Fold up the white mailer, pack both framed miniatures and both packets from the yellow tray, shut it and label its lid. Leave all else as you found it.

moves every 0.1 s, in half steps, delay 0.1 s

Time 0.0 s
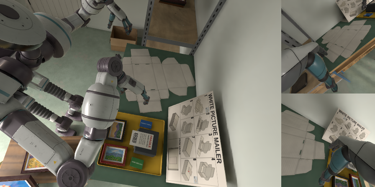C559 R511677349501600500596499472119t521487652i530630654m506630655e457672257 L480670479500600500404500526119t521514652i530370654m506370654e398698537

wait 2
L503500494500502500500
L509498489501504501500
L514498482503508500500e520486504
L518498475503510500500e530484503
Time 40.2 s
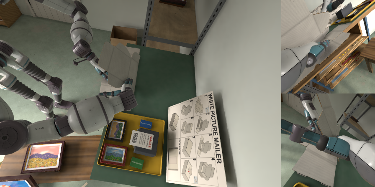C559 R499707359501600503514497599119t654501539i524682612m505690625e401648283 L462722409520598495408521535037t572372592i538321618m506308622e397681533

R497522500i513487517m504498502 Lm503531527
R506494497486492502500i513486517m504497503 Li499509508
R519472497484488501500i513487516m503496504 Li499510510m503532527
R537460496489482500500i514491510m500499501 Li499510510m503532527
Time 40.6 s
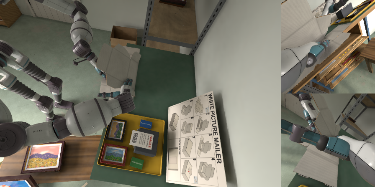C559 R499707360500600505516495599119t654501539i530679618m509688627e401649284 L462721409521598495409521535036t572372592i538323619m506308623e396681533

R554458494496482498500i514495504m498501499e554464538 L496536504i499511510m502532527
R565464494501484499500i515501496m497502498 Li499511510
R574474492504490499500i508505492 Li499511510m502532526
R578492494507496499500i499508489m499501499 Li499510510
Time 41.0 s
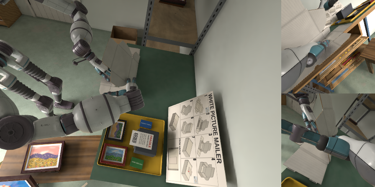C559 R508700358500600505508495600119t654501539i546673623m507688627e408644289 L462721409521598495409522535034t572372592i538325621m506310625e396681533

R577512492510504499500i487509489
R571530492510512499500i486505495 Lm502531525
R552534474506514497500i491499503 L494530505
R525516442496508498500i499495508e502490493 L500510503i498509509
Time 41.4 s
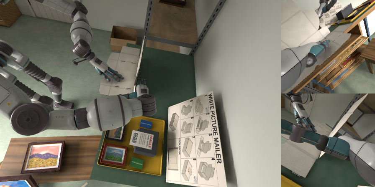C559 R522701357500599512509488599119t654501539i537683611m506689626e417644301 L462721409522597495409522535034t572372592i538325621m506311626e396681533

R504496410490504498500i502495507e490476466 L507488505510504526500e543474491
R493486398489502500500i503497504e485474460 L517472506509510524500i498506507e548460499
R490488398489502500500e483476464 L525460510508518520500i499503503m502526520e546446512
R490490400489502502500e486476467 L531456513505528517500i501492493m501522515
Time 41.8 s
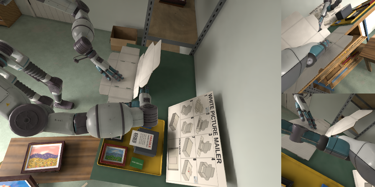C559 R525701341501600508513492599119t654501539i537678619m506689626e416641298 L464716409517598496409517538024t572372592i536333629m507323638e401677533

R475484417491506502500 L536452516504536513500i501491491m501513508
R446476449497516500500 L539448516501538510500i501492491m500505502
R419468485504526496500 L540442515501538507500m499485490
R402466514510530493500 L538442514500538506500m498476483
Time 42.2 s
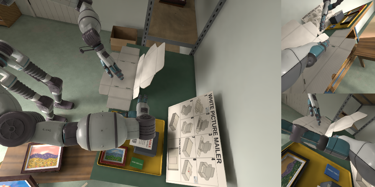C559 R519697325501600503518497598119t654501539i538677619m506689626e408638286 L471707412510599496419511558018t572372592i537325622m508342651e408665539

R395466534514532495500e375508402 L538444514498538504500m499479484
R398468542516534494500e378498411 L542444519498538504500m499487489
R399468544517534495500e380490423 L543444517498538504500m500490490
R396470544517532495500e384486433 L542446516498538504500
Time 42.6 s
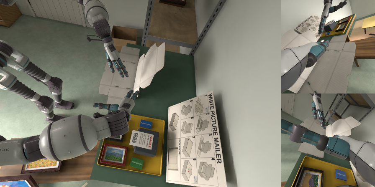C559 R499689330508599508540489591119t654501539i538677619m506689626e383639265 L479695415507600494438509578031t572372592i537323619m506318633e413653543

R396464541517532492500e388476440 L534452510497530503500m500496495
R396468541517532492500e391470446 L518474505499516501500
R398468542516532494500 L504494502
R399466544516532494500
